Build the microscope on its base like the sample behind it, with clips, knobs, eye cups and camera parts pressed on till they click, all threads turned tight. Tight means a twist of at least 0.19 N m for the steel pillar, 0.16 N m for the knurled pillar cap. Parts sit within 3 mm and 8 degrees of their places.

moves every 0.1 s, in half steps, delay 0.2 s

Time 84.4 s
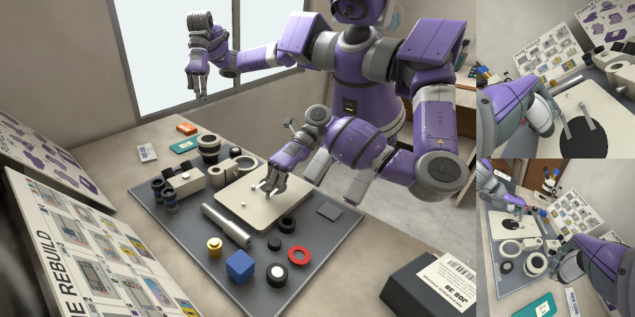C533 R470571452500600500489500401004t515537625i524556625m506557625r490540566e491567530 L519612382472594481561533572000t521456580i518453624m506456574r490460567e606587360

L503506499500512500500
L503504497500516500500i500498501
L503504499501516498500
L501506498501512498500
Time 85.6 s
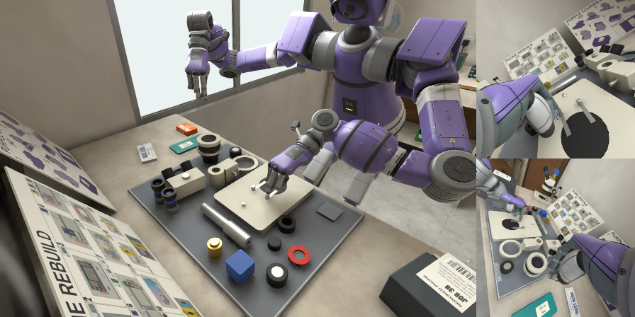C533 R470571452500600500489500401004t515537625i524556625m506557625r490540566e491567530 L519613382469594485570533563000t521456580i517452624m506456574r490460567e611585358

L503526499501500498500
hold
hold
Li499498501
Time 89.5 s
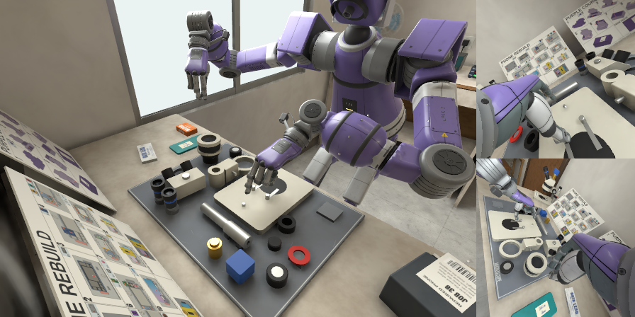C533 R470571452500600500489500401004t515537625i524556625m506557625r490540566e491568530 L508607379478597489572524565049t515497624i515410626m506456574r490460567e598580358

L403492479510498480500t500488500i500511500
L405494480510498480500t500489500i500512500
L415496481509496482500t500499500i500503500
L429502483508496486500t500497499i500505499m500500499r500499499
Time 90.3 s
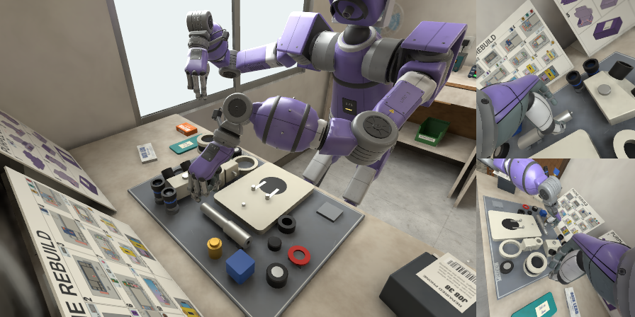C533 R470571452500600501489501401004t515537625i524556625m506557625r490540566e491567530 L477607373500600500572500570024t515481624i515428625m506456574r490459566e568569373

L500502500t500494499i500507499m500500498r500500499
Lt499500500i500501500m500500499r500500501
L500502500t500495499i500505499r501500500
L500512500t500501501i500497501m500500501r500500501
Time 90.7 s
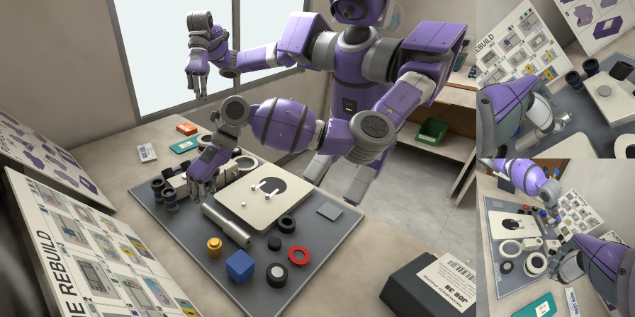C533 R470571452500600500489500401004t515537625i524556625m506557625r490540566e491567530 L476608372500600500572500570017t515476624i516432625m506456573r490459565e568569373

L500526500i499497500
L500534500e504510501
L500538500e503510503
L501534498
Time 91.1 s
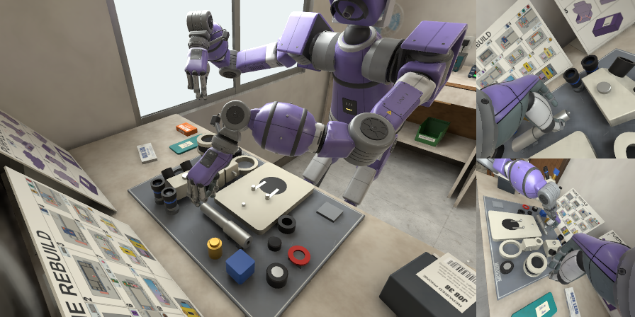C533 R470571452500600500489500401004t515537625i524556625m506557625r490540566e491567530 L476613373500600500572500569019t515477625i515430625m506456574r490459566e568571374

L500526500
L500516500
hold
hold
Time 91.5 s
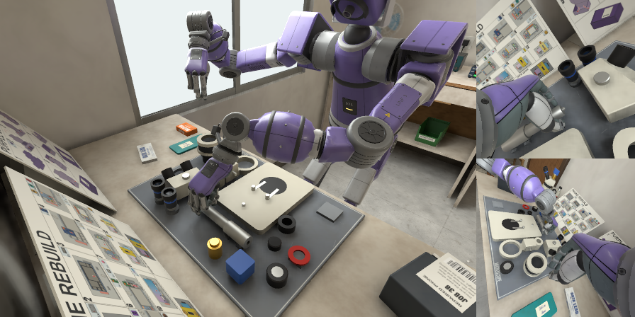C533 R470571452500600500489500401004t515537625i524556625m506557625r490540566e491567530 L476618372500600500572500570020t515477625i515429625m506456574r490459566e569573375

L500500500t500496499i500502500
Lt500493499i500504500
Lt500494500
Li500504500
Lt500497500i500504500
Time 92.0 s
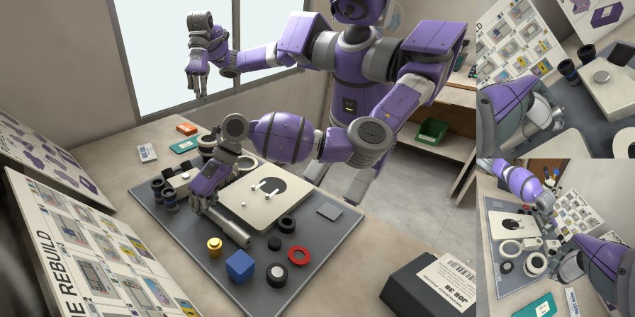C533 R470571452500600500489500401004t515537625i524556625m506557625r490540566e491567530 L476618372500600500572500570013t515472624i515432625m506456574r490459566e569573375

Lt500496500i500504500
Lt500497499
Lt501489497i502511497m500500498r500500498
Lt502482494i503518494m500500497r500500497
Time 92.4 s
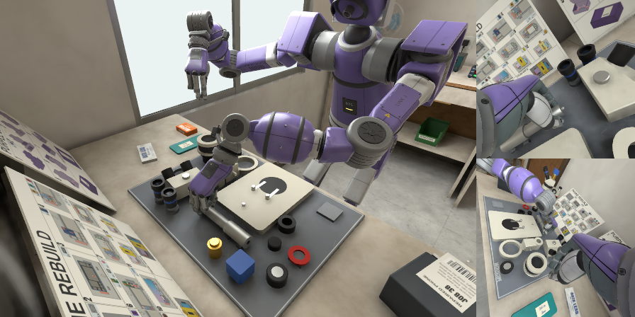C533 R470571452500600500489500401004t515537625i524556625m506557625r490540566e491567530 L476618372500600500572500570011t515471625i515434626m506456574r490459566e569573375

Lt502480493i503520493m500500497
Lt502479493i503521493m500500497r500500497
Lm500500497r500500497
Lm500500497
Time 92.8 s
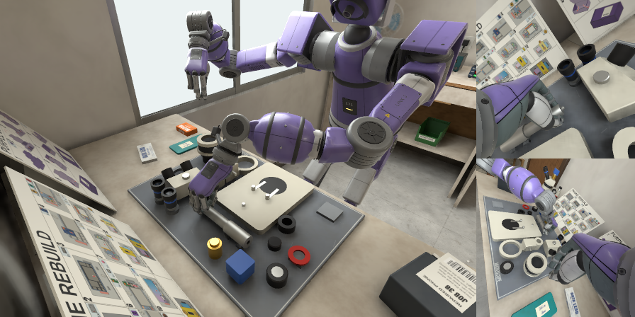C533 R470571452500600500489500401004t515537625i524556625m506557625r490540566e491567530 L476619372500600500572500570008t515469624i515435625m506456571r490459563e569573375

Lm500500497r500499497
hold
L500498500m500500497r500499497
L503484499
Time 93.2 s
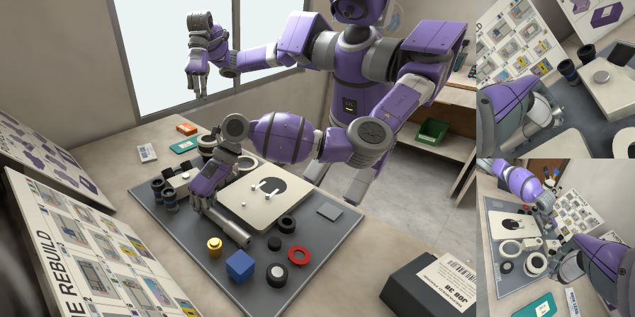C533 R470571452500600500489500401004t515537625i524556625m506557625r490540566e491567530 L476618372500600500572500570008t515469624i515435625m507456567r490458559e569573375

L503470497m500500497r500499498
L505460493
L508454490
L514444486m500499499r500499499
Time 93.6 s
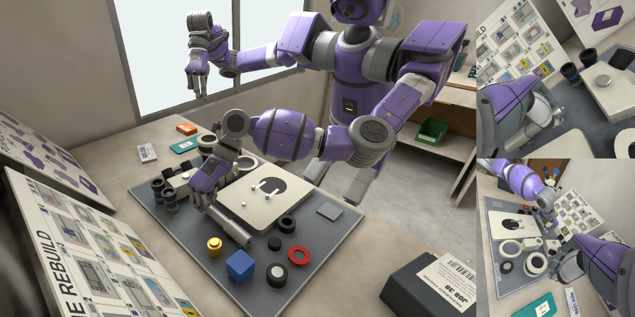C533 R470571452500600500489500401004t515537625i524556625m506557625r490540566e491567530 L477613372500600500572500569008t515469624i515435625m507456564r490457557e569571373

L518440481
L523438475e515470472
L529442471e521472469
L532446468e525474469
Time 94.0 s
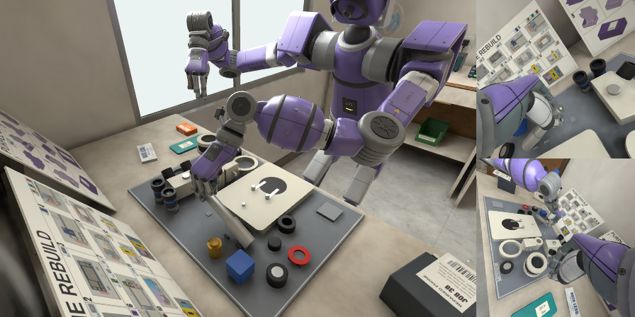C533 R470571452500600500489500401004t515537625i524556625m506557625r490540566e491567530 L481601368500600500572500569009t516469624i515435625m507455563r490456556e572566368

L536450463
L538458459
L541464456
L544470455
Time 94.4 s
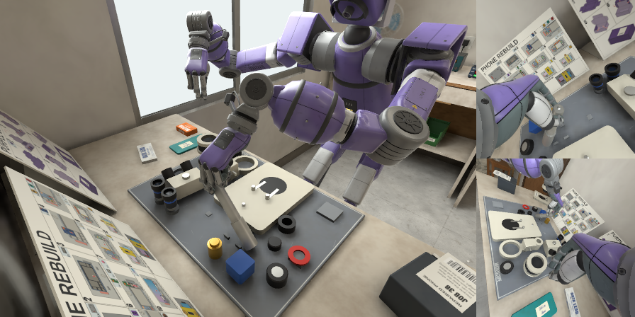C533 R470571452500600500489500401004t515537625i524556625m506557625r490540566e491568530 L488590360500600500572500570009t516469624i515435625m507455563r490456556e578562362

L544476455
L540486460
L534492464
L532496468
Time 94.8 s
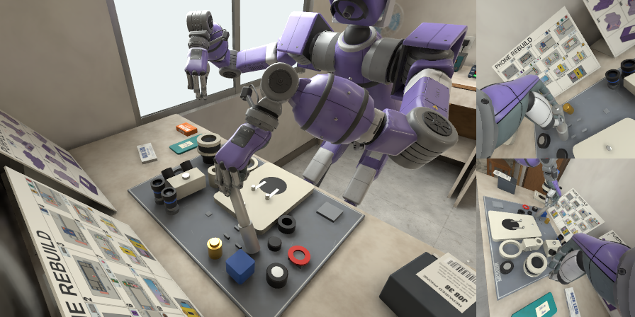C533 R470571452500600500489500401004t515537625i524556625m506557625r490540566e491568530 L497585351500600500572500570009t516469624i515436625m507455563r490456556e587561356

L531498469
L526502472
L522504477e526496489
L513504488
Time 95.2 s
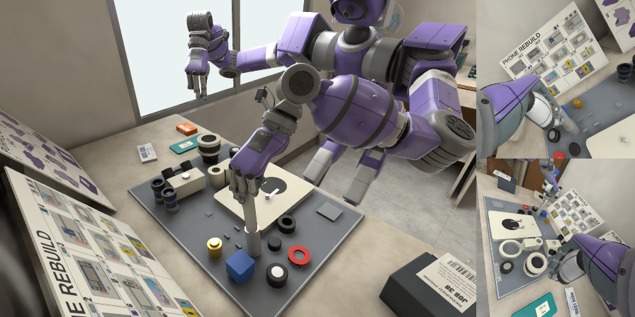C533 R470571452500600500489500401004t515537625i524556625m506557625r490540566e491568530 L504584344500600500572500570009t516469624i515436625m507455563r490456556e593561353

Lt501485495i503515495
L498504499t500495499i501505499
Lt500501500i500499500
Lt500501500i499499500
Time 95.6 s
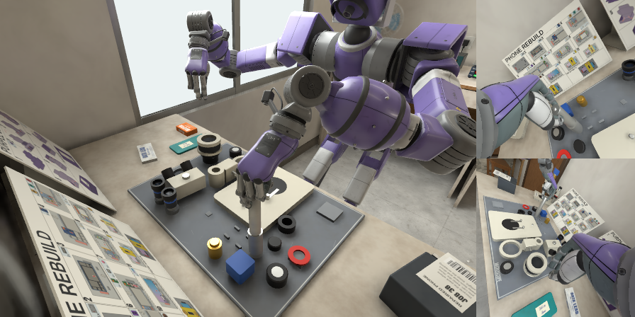C533 R470571452500600500489500401004t515537625i524556625m506557625r490540566e491567530 L506584342500600500572500570009t516470624i516435625m507455563r490456556e595560352

Lt500502500i499498500
Lt500502500i500498500
L499500502t500506500i500495500m500500502r500501501
Lt500511500i500490500m500501506r500501505
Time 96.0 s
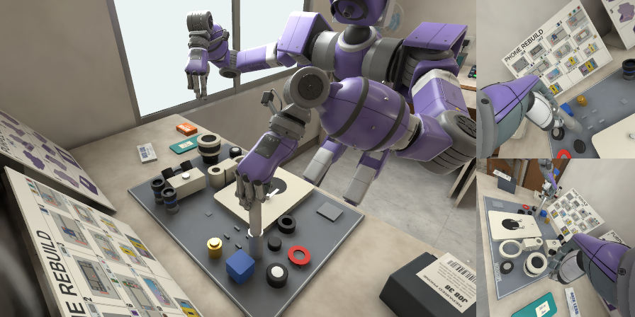C533 R470571452500600500489500401004t515537625i524556625m506557625r490540566e491567530 L506585342500600500572500570013t515472624i515432625m507455563r490456556e595560352

Lt500513500i500489500r500501505
Lm500500506r500501505
Lm500500506r500501505
Lr500501504
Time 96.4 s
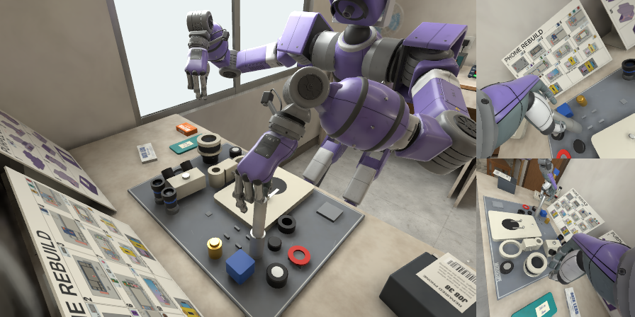C533 R470571452500600500489500401004t515537625i524556625m506557625r490540566e491567530 L506585342500600500572500570031t515485624i515421625m507456569r490458561e595560352

Lr500501503
hold
hold
Lm500500501
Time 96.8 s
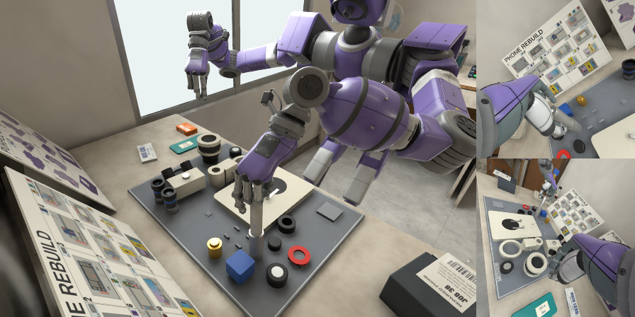C533 R470571452500600500489500401004t515537625i524556625m506557625r490540566e491567530 L506585342500600500572500570033t515486624i515420625m507456574r490459565e595560352

L500498500
L500484500
L500470500
L500460500
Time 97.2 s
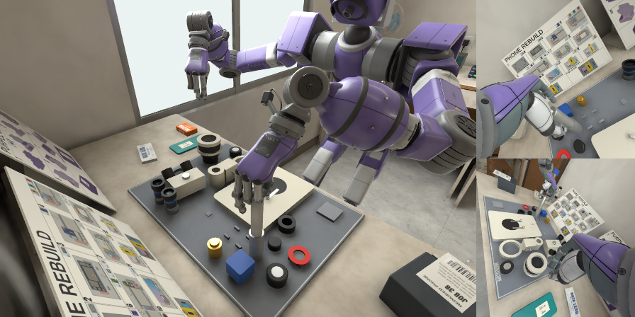C533 R470571452500600500489500401004t515537625i524556625m506557625r490540566e491567530 L506583342500600500572500570033t515487624i515420625m507456574r490459566e595560352

L500458500
L500474500
hold
hold
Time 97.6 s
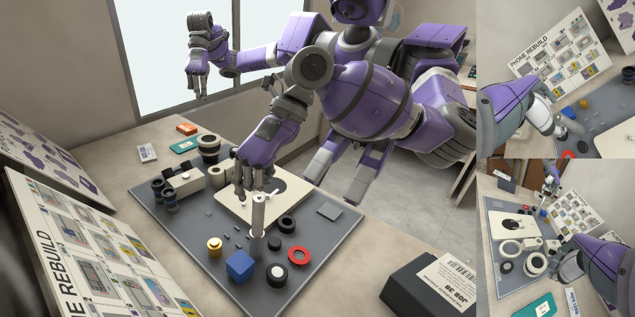C533 R470571452500600500489500401004t515537625i524556625m506557625r490540566e491567530 L506575342500600500572500569033t515487624i515420625m507456574r490459566e593556352

hold
Li500499500
Lt500504501i501494501m499500507
L500500500t500512501i504485501m498492527
Lt500520500i506479500m499465546
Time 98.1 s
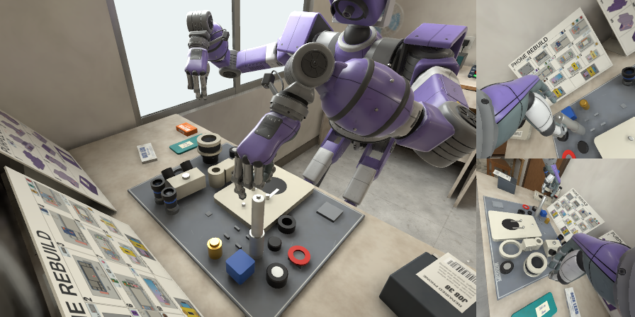C533 R470571452500600500489500401004t515537625i524556625m506557625r490540566e491567530 L506576342500600500572500570034t515487624i515420626m507456575r490459566e593556352

Lt500520498i506483498m500450541
Lt500514498i505489498m501452521
Lt500506498m502470503
Lm501484499
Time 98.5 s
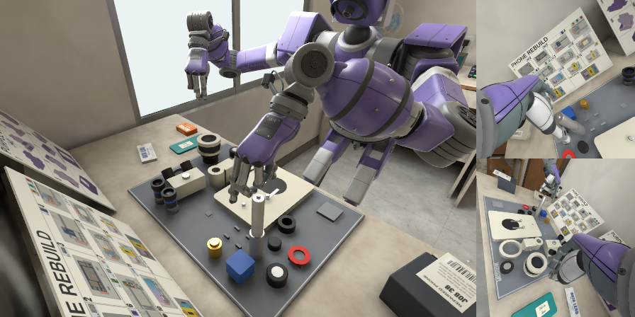C533 R470571452500600500489500401004t515537625i524556625m506557625r490540566e491567530 L506576342500600500572500570086t515508624i522397625m505417625r490459566e593556352

hold
hold
hold
hold
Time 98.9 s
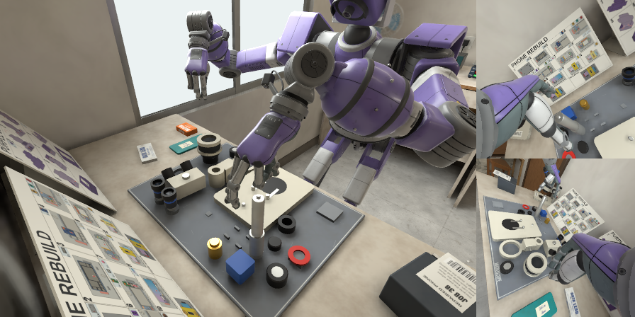C533 R470571452500600500489500401004t515537625i524556625m506557625r490540566e491567530 L506576342500600500572500570096t515512623i524394624m506394625r490459566e593556352

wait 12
L505510498t500496501i500504501m500502500
L509522495t500488501i500509501m500507500
L509528495t500483501i500514501m500512500
L506528496t500486501i500512500m500513500
L503530497t500487500i500511500m500512500
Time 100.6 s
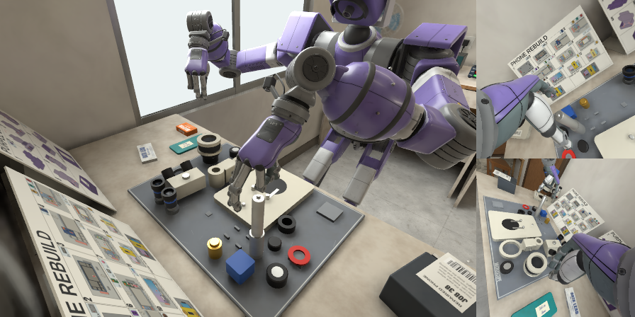C533 R470571452500600500489500401004t515537625i524556625m506557625r490540566e491567530 L507579342500600500572500570089t515504624i524401625m506398625r490459566e595558352

L501532498t500487500i500511500m500512500
L500532500t500489500i500512500m500512500
L500532500t500490500i500512500m500512500
L500532500t500491500i500512500m500512500
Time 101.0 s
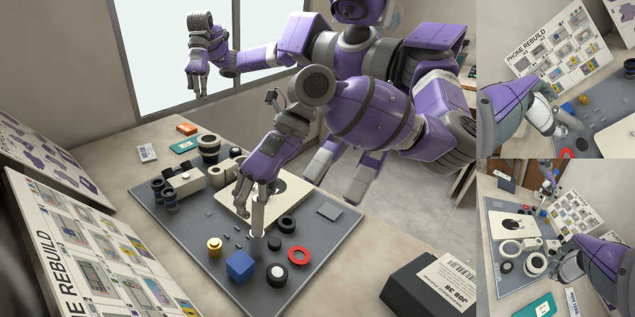C533 R470571452500600500489500401004t515537625i524556625m506557625r490540566e491567530 L507585341500600500572500570055t515486624i524417626m506415625r490459566e597562352

L502532501t500497500i500505500m500510500
L500528500t500498500i500504500m500505500e509508499
L500524500t500501500m501500500
L500514500t500494499i500505499m500502499
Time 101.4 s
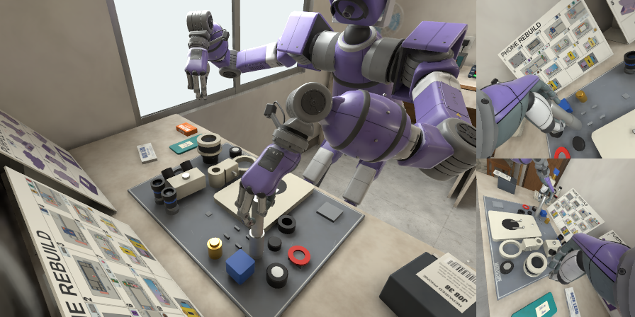C533 R470571452500600500489500401004t515537625i524556625m506557625r490540566e491567530 L507592341500600500572500570034t515478624i524429626m506429625r490459566e598565352

Lt500499500i500501500m500501500
Lt500495499i500502499m500503499
Lt501489498i499506499m500506499r500500497
Lt500497500i500504500m500504500r500500501
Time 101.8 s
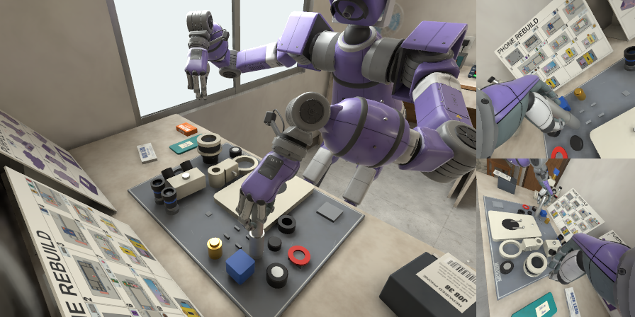C533 R470571452500600500489500401004t515537625i524556625m506557625r490540566e491567530 L507595341500600500572500570029t515475624i524432625m506430625r490459566e599565352

Lt500499501m500503501
Lt500499500i500499500m499500500r500500502
Lt501489497i499504498m500504498r500500498
Lt502481493i499508497m500508496r500500497
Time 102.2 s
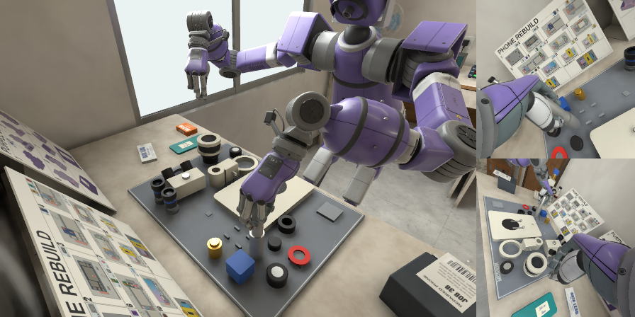C533 R470571452500600500489500401004t515537625i524556625m506557625r490540566e491567530 L507595341500600500572500570021t515471624i524435625m506434625r490459566e598565352

Lt502481493i499509497m500509496r500500497
Lt501481494i499510498m499510497r500500497
Lr500500497
Lt501481494i498511497r500500497
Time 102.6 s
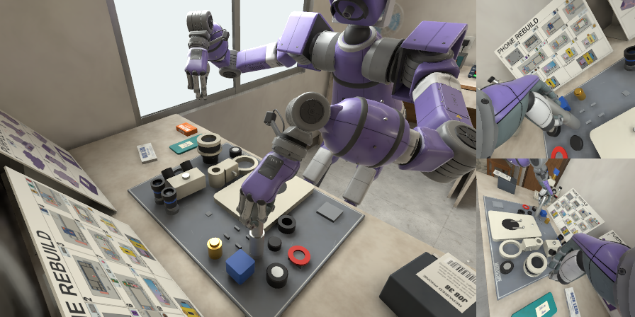C533 R470571452500600500489500401004t515537625i524556625m506557625r490540566e491567530 L508595341500600500572500570017t516468623i524436624m506435624r490459563e599565352

Lr500499497
L500498500
L500486500t501480493i499510497r500499497
L499474502
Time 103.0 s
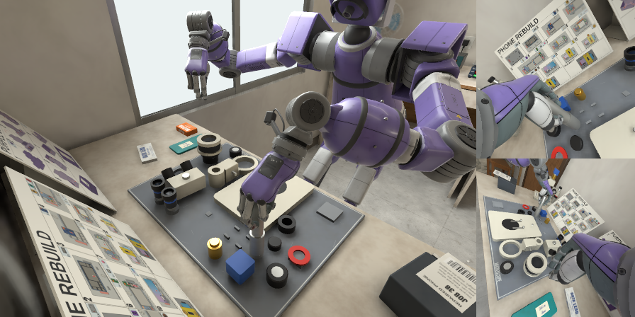C533 R470571452500600500489500401004t515537625i524556625m506557625r490540566e491567530 L508595341500600500572500570017t516468624i523437625m505436624r490459559e599565352

L495464513
L493464528t501481493m500510496r500499499
L491470544
L490478558
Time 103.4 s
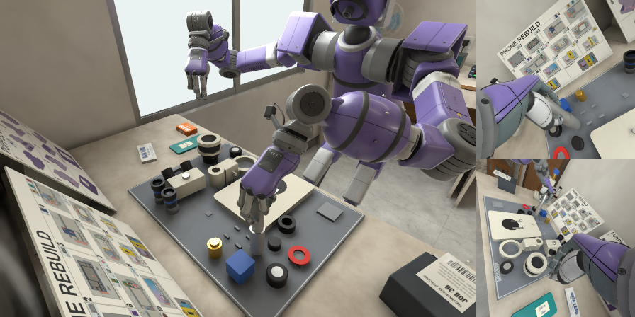C533 R470571452500600500489500401004t515537625i524556625m506557625r490540566e491567530 L507590343500600500572500570016t515468624i524437625m505436625r490458557e597563352

L489484567
L487484566
L487486566
L487486566e469492513
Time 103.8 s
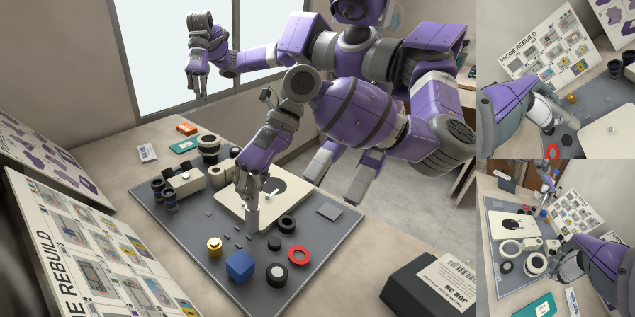C533 R470571452500600501489500401004t515537625i524556625m506557625r490540566e491567530 L505586355500600500572500570016t515468623i524437625m505436625r490457556e591563355

L488488564e471490512
L489492560
L494502543500500500500
L497508525
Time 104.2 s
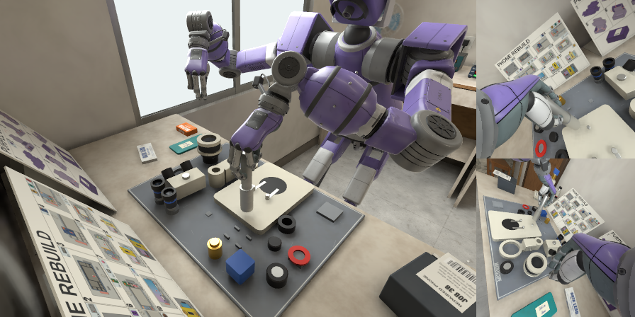C533 R470571452500600501489500401004t515537625i524556625m506557625r490540566e491567530 L502583369500600500572500570016t515468623i524437625m505436625r490457556e584562358

L498508510
hold
hold
hold
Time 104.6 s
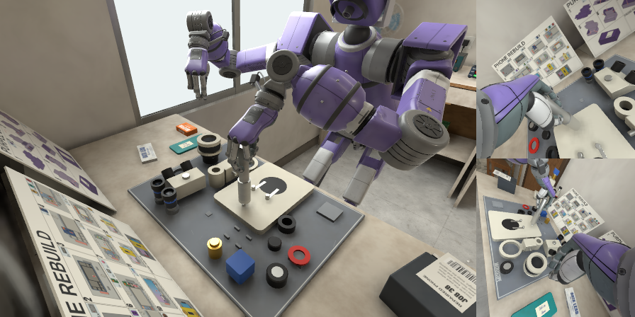C533 R470571452500600500489500401004t515537625i524556625m506557625r490540566e491567530 L501585374500600500572500570016t515468623i524437625m505436625r490457556e583563359

L500498500
L500502500
L500506500
L502508501
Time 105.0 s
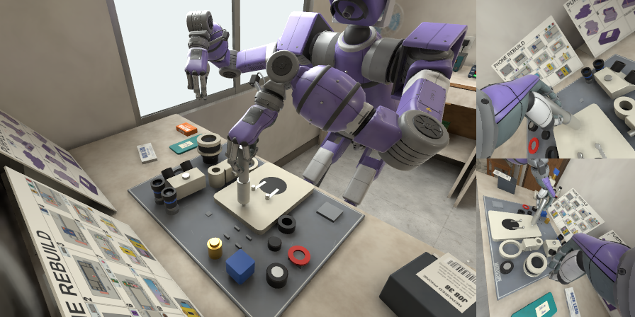C533 R470571452500600500489500401004t515537625i524556625m506557625r490540566e491567530 L501585374500600500572500570016t515468623i524437625m505436625r490457556e583563359

L502508501
L500506500
L500506500
L500508500
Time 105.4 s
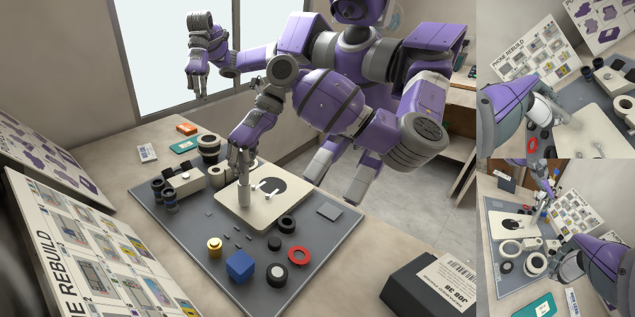C533 R470571452500600500489500401004t515537625i524556625m506557625r490540566e491567530 L501588374500600500572500569016t515468623i524437625m505436625r490457556e583564359

L500506500
L500498500
hold
hold
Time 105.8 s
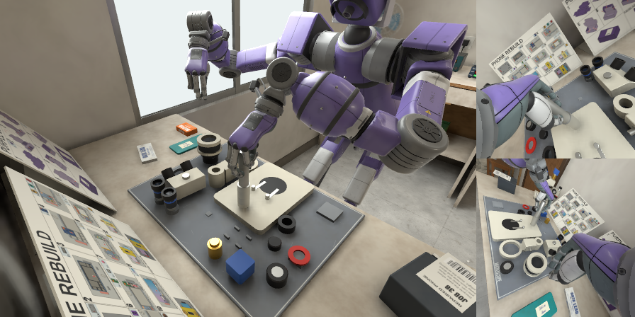C533 R470571452500600500489500401004t515537625i524556625m506557625r490540566e491567530 L501589374500600500572500570016t516468624i524437625m505436625r490457556e583565359

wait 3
L501498498
L499500497500506500500t500481493m501509496
L499500497500534500500
L499500497500564500500t500482494i498509497
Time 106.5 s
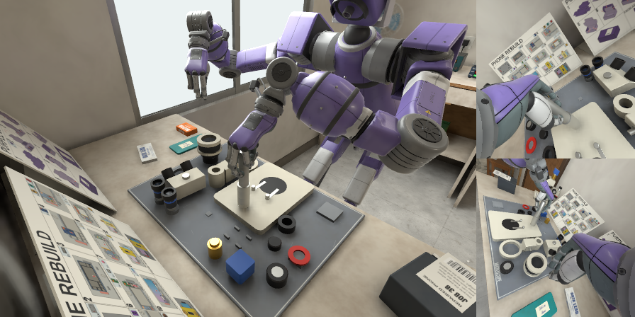C533 R470571452500600500489500401004t515537625i524556625m506557625r490540566e491567530 L501589374500600500573500568016t516468624i524438625m506436625r490457556e584565359

L501500498500590500500
L500500500500604500500i498508497m500508497
L498500499500610500500
L498500499500610500500
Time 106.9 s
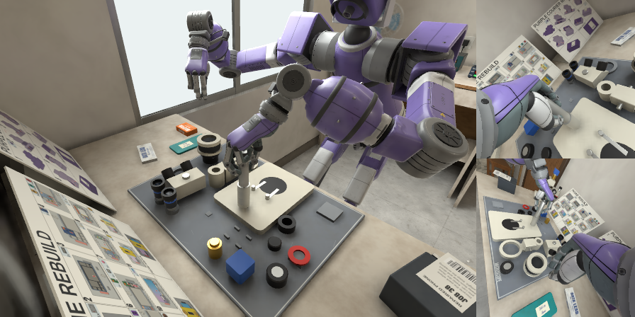C533 R470571452500600500489500401004t515537625i524556625m506557625r490540566e491567530 L501589374501600500599499514017t515469624i523438625m507436624r490457556e592565355

L498500499502612501500
L498500499502612501500t500482494
L498500499502610501500
L497502501502610501500t499486496i499506498m500505498
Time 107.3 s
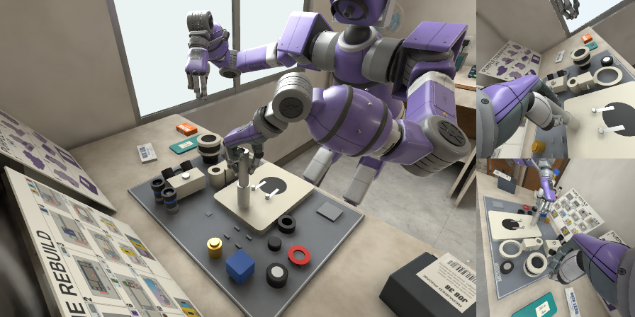C533 R470571452500600500489500401004t515537625i524556625m506557625r490540566e491567530 L501589374501600499578499437017t516469624i523438625m507436624r490457556e587563357

L497502501502600501500t500495499i500502500m500502500
L497500503500578500500t500501500i500499500m500499500
L499500504500516500500t500501500i500499500m500499500
L499502502500452500500t499501500i500498500m500498500e548524465
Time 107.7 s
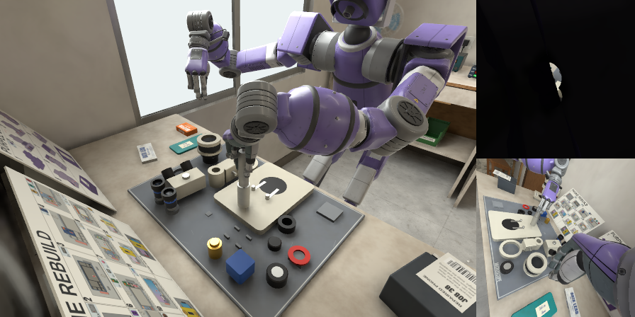C533 R470571452500600501489501401004t515537625i524556625m506557625r490540566e491567530 L501589374500600500519500402019t517470624i524437625m507436625r490457556e570555367

L500502500500414500500t498500499i500497500m500497500
L502500501500398500500t499502500i500497500m500497500
L501500503500390500500t500502500
L501500503500390500500t500502500r500501502
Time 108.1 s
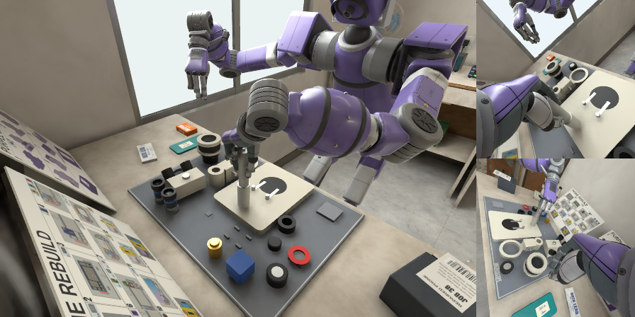C533 R470571452500600500489500401004t515537625i524556625m506557625r490540566e491567530 L501589374500600499567499426024t516473624i524434625m507433625r490457556e584562358

L501500503502390501500t500502500i500499500m500499500r500501505
L499500502501390503500i500498500r500502506
L499500502501390503500r500502506e491492501
L497498501500388500500m500499500r500501505
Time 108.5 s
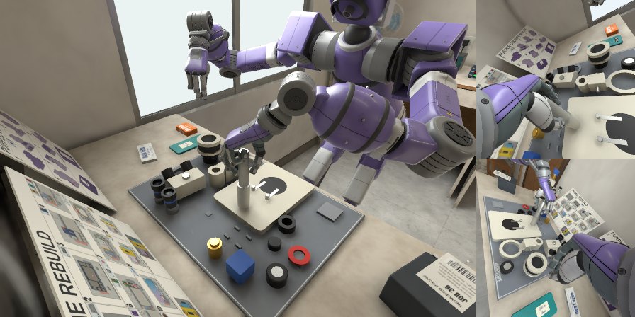C533 R470571452500600500489500401004t515537625i524556625m506557625r490540566e491567530 L501589374501600500600499498028t515475624i524432625m507432625r490459561e593564354

L498498499500388500500m500499501
L498498499500388500500t500498501i500501501m500502501
L500500500500388500500t500496500i500503500m500504500e422484544
L499502502499392497500t500495500i500504500m500505500e426452541
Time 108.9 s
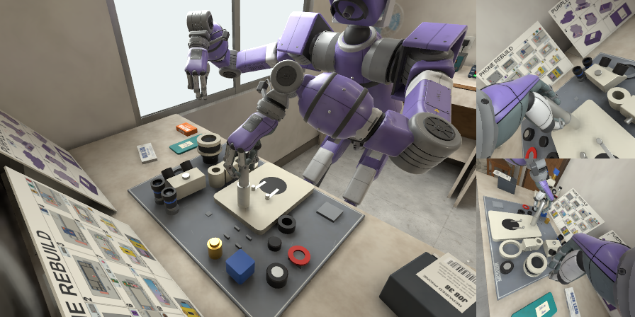C533 R470571452500600500489500401004t515537625i524556625m506557625r490540566e491567530 L501589374500600501568500573029t515475624i524431625m507431625r490460565e583563359

L499500502499400497500t500496500i500505500m500504500e433426538
L500498500498424499500t500499500i500499500m500501500e455412527
L501498498498486499500t500492498i499502499m499504498r500500499e494422500
L501496498500546500500t501484495i499506498m499508496r500500497
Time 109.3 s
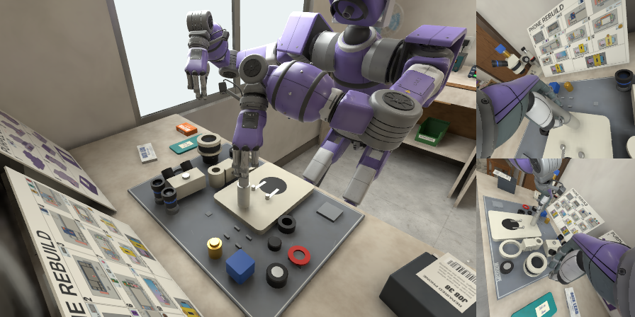C533 R470571452500600501489501401004t515537625i524556625m506557625r490540566e491567530 L501589374500600500505500600021t515471625i524435625m507434626r490460566e570550366

L503498499503586499500t501483494i499507498e566482449
L503498499500606500500t500483494i499507498m500508497r500500497
L501498498500612500500t500483494m500508497r500500497
L501498498502612501500t499483494e579506458
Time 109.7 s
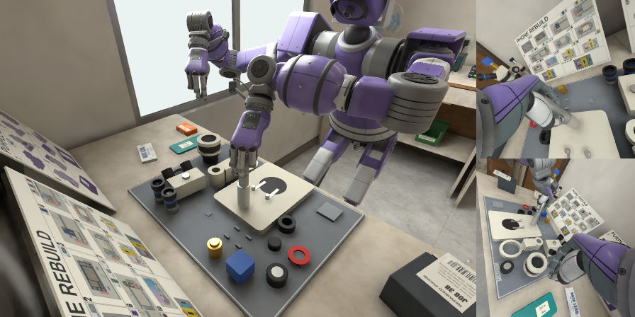C533 R470571452500600500489500401004t515537625i524556625m506557625r490540566e491567530 L501589374500600500555500583017t517468624i523436624m506436625r490460562e581543358

L500498500502612501500r500499497
L498498499502608501500r500499497
L498498499501602503500
L498498499501596503500t499483494r500499498
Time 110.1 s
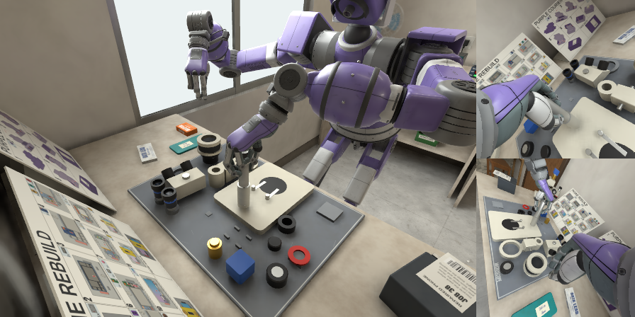C533 R470571452500600500489500401004t515537625i524556625m506557625r490540566e491567530 L501589374502600500599499517017t517468624i523436624m506436625r490459559e595545351

L498498499501596503500
L498498499500594500500
L497498501500598500500t498483494r500499499
L497498501500604500500
